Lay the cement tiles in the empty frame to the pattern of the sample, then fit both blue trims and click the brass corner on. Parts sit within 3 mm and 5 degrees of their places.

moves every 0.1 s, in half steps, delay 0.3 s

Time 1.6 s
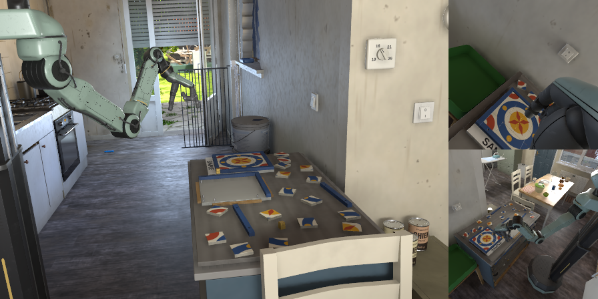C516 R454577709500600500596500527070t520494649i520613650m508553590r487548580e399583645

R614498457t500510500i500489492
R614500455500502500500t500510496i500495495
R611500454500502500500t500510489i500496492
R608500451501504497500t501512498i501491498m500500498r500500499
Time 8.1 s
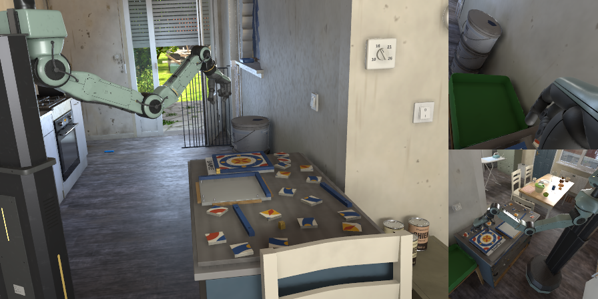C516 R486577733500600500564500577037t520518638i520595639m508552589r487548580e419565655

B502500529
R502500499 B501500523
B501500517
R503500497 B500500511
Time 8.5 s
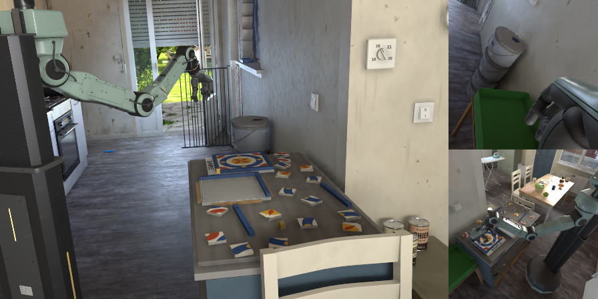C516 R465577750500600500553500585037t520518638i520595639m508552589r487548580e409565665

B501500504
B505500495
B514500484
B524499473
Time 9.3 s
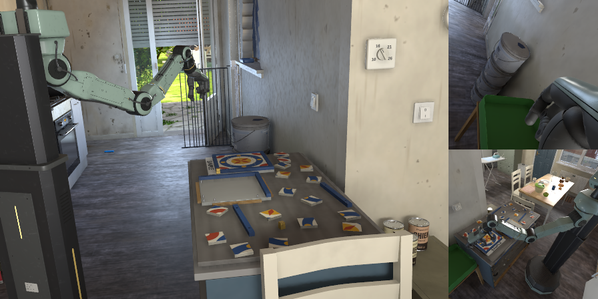C516 R465576756500600500552500585037t520518638i520595639m508552589r487548580e409565671

B556497439
B557497440
B556497440
B554497441
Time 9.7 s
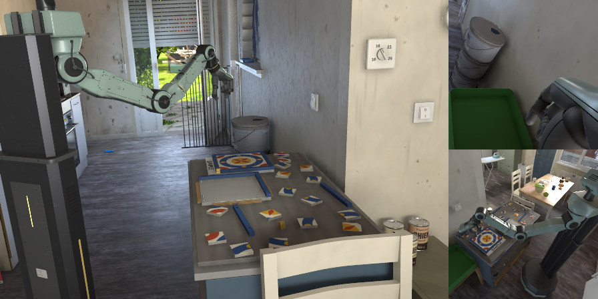C516 R498577756500600500565500576037t520518638i520595639m508552589r487548580e429565680

B550497446
B543498453
B536498462
R496496499 B528499470
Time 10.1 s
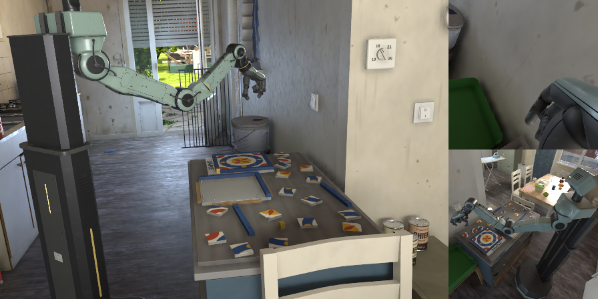C516 R536577749500600500578500563037t520518638i520595639m508552589r487548580e455565686

B518499481
R494496502 B508499492
R494496500
hold
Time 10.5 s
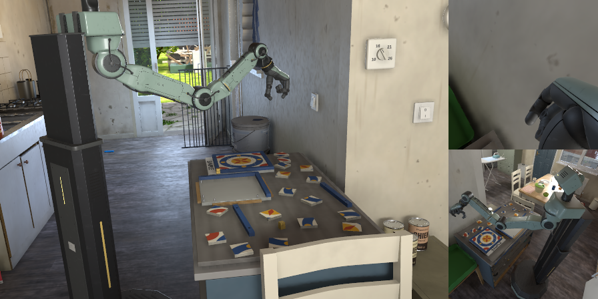C516 R561577739499600500585500553037t520518638i520595639m508552589r487548580e472565688

hold
hold
hold
hold
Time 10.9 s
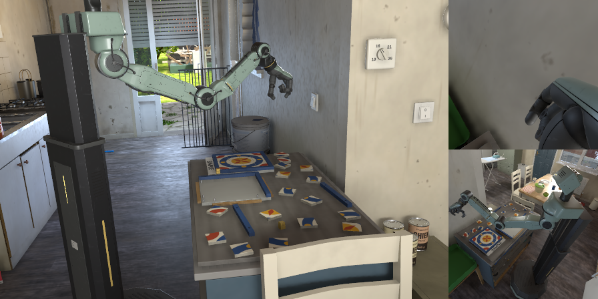C516 R563577739500600500586500552037t520518638i520595639m508552589r487548580e474565688

hold
R497508499
R500520500
R502538499
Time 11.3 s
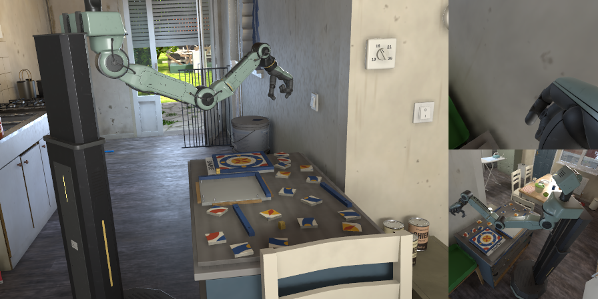C516 R564577739500600500586500551037t520518638i520595639m508552589r487548580e474565688

R502556499
R499578498
R499592498
R499600498
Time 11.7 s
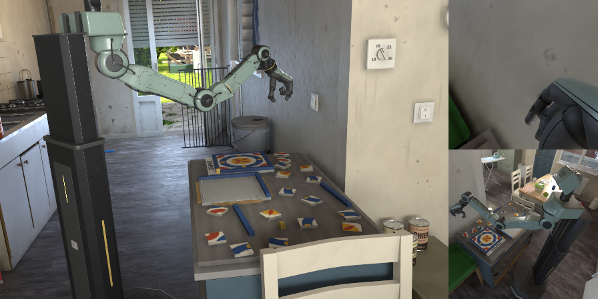C516 R564581738500600500586500551037t520518638i520595639m508552589r487548580e473568688

R499600498
R499596496
R499590496
R499578498
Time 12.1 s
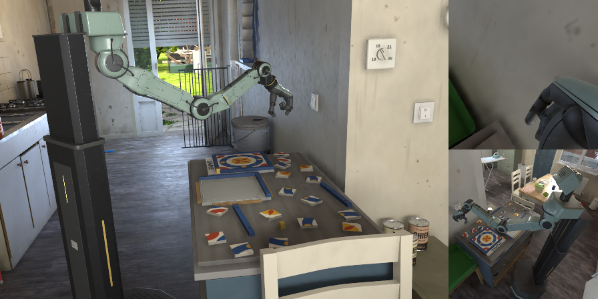C516 R564601738499600500586500551037t520518638i520595639m508552589r487548580e469576685

R499566498
R501550497
R499538498
R499524498
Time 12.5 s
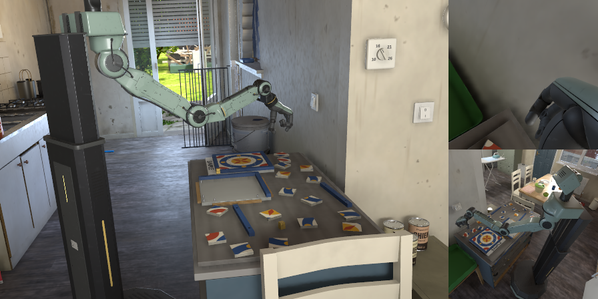C516 R563621737499600500586501551037t520518638i520595639m508552589r487548580e464583683

R500518500
hold
hold
hold
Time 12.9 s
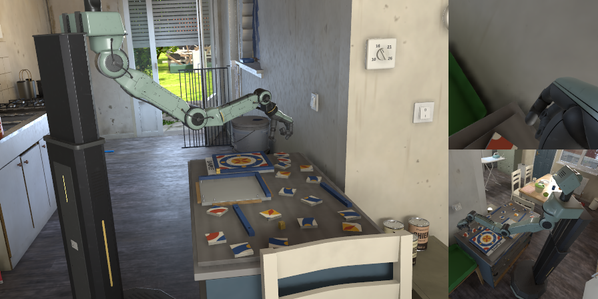C516 R563629737499600500586500551037t520518638i520595639m508552589r487548580e463585682

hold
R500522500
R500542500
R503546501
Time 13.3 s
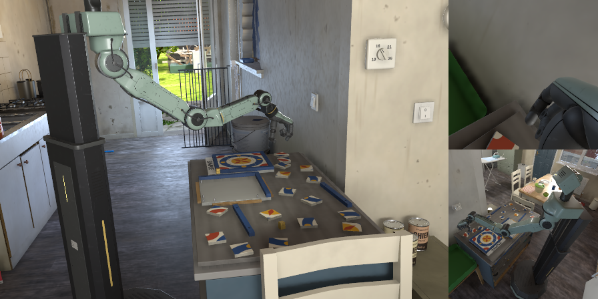C516 R564631737500600500586500551037t520518638i520595639m508552589r487548580e463585682

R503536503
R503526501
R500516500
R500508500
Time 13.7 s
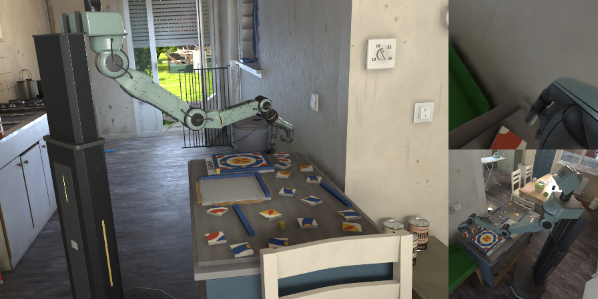C516 R564638737499600500586500551037t520518638i520595639m508552589r487548580e463586682

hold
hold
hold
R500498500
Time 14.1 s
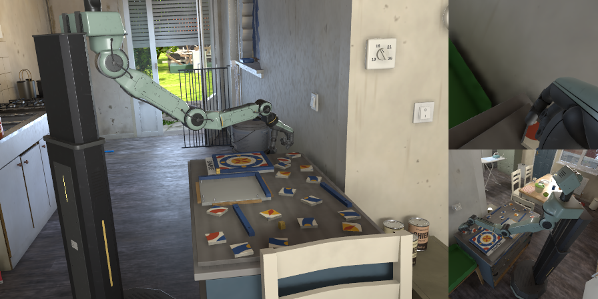C516 R564642737500600500586500551037t520518638i520595639m508552589r487548580e463586682

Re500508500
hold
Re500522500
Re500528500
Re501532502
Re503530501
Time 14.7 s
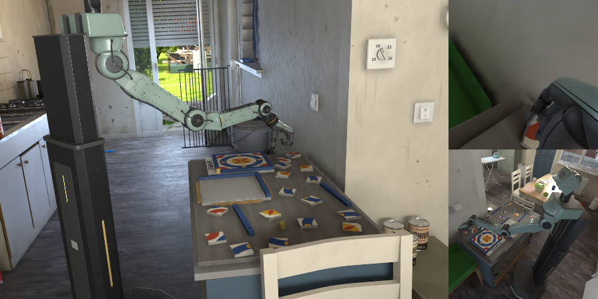C516 R564642737500600500586500551037t520518638i520595639m508552589r487548580e463587682

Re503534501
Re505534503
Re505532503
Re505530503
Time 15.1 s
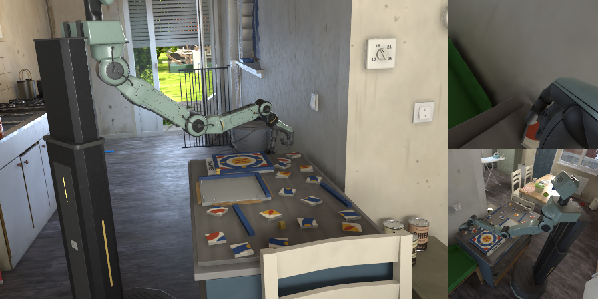C516 R564642738500600500586500551037t520518638i520595639m508552589r487548580e463593682

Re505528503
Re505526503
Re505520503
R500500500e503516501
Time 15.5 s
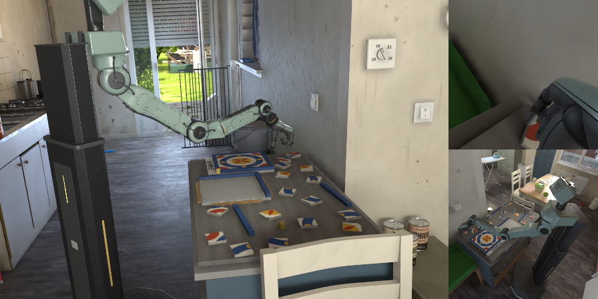C516 R564642738500600500586500551037t520518638i520595639m508552589r487548580e464601683

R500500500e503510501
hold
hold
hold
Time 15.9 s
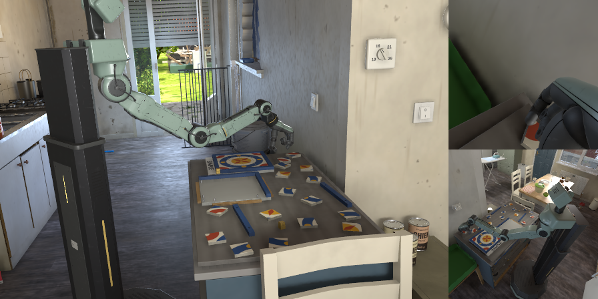C516 R564642738500600500586500551037t520518638i520595639m508552589r487548580e465606683

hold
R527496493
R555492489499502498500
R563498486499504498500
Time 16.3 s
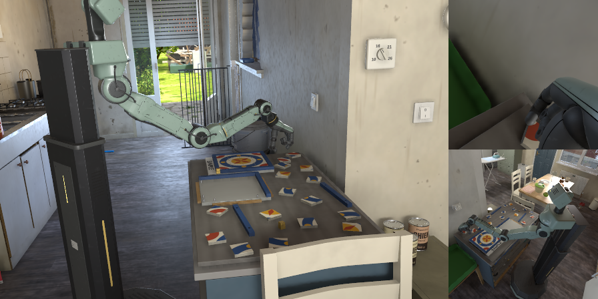C516 R564641738500600500586500551037t520518638i520595639m508552589r487548580e465606684

R557510488500504500500
R541508491
hold
hold
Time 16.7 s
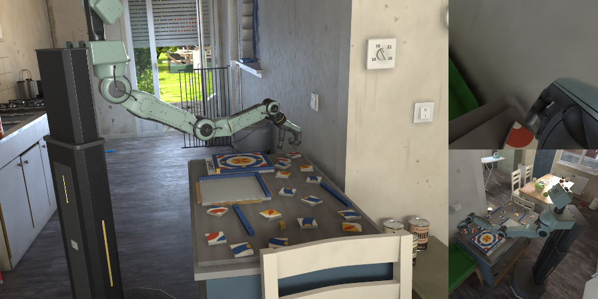C516 R575641735500600500587500550037t520518638i520595639m508552589r487548580e472598684

hold
hold
R500520500
R500538500501502497500
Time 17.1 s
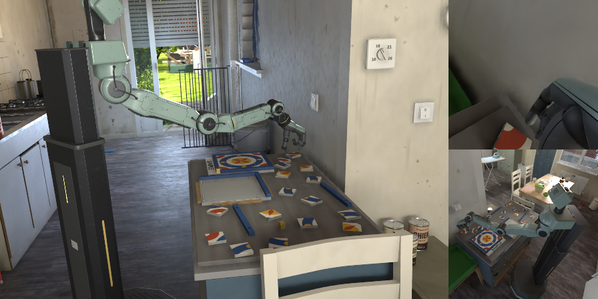C516 R579642734500600500587500549037t520518638i520595639m508552589r487548580e475591683

R500538500
R500528500t501502497i501498497
R500518500t502505491i502495491
R500522500t502509492i502492492
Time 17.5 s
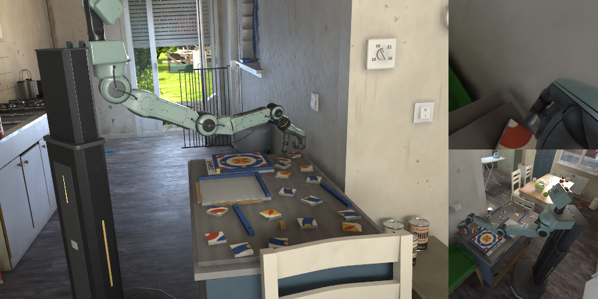C516 R579647734501600500587499549037t520518638i520595639m508552589r487548580e475593683

R503518501t501510495i500499500
R501512502t499501503i500498502r500500499
Rt499502503i500495501m500500497r500500497
Rt499505502i501493500m500500496r500500496
